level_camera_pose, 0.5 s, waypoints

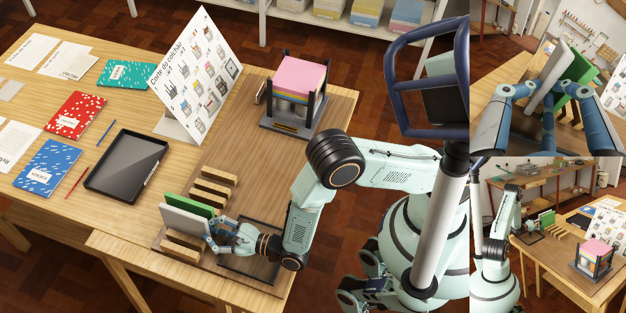R -137 1158 601, -93 11 35, 35 1 94, 17, tips 0 -20 147, 12 9 145, -12 9 145. Base. Camera 1257, -4 80 60, 100 6 0
R466789400407511535535501594017t500500500i500500500m500500500 B500500500

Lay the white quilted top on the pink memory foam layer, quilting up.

R466771398406510533533497594001t500507497i495495497m505495497
